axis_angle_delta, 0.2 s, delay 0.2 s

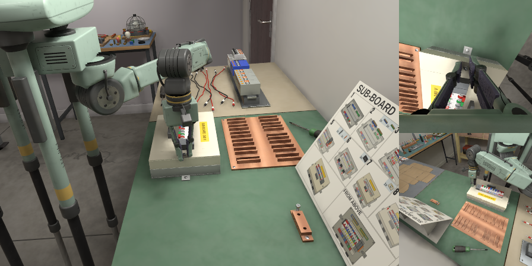R 467 -142 80, 0 0 -100, -97 -24 0, 16. Base. Camera 521 -891 527, -1 88 -47, 100 -2 -6

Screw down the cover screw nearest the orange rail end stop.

position: 0.4 0.4 0.1; rotation: 0.00 0.00 1.00 47.3
base: 0.0 0.0 0.0
